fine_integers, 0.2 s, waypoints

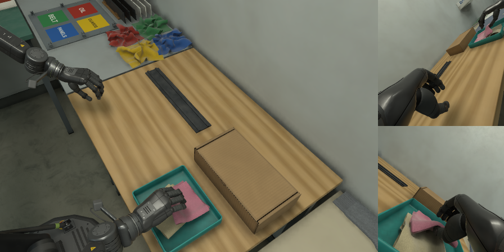R 466 -303 66, 64 8 -76, 76 9 65, 21, tips 15 28 124, 21 64 125, 4 64 125, -12 64 122, -28 66 109. L 429 203 97, 32 -26 -91, -70 58 -41, 28, tips 15 -25 124, 21 -68 126, 4 -69 125, -13 -69 122, -28 -71 109. Base. Camera 298 -649 841, 36 55 -76, 84 -54 0
46596,-30262,6642,17128,19356,7061,2089,1479,2806,12447,2093,6399,12509,365,6390,12535,-1228,6392,12159,-2758,6599,10923,42904,20331,9713,-12309,26331,-5662,2847,1486,-2500,12438,2115,-6822,12551,419,-6873,12526,-1269,-6880,12188,-2752,-7107,10915,0,0,0

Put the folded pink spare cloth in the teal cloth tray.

46343,-30357,6802,17125,19351,7039,2445,1468,2680,12467,2096,6665,12507,367,6677,12546,-1228,6754,12159,-2764,6940,10920,42896,20332,9715,-12312,26330,-5679,2844,1459,-2430,12442,2117,-6816,12553,417,-6866,12528,-1269,-6933,12186,-2767,-7161,10915,-1,-2,1
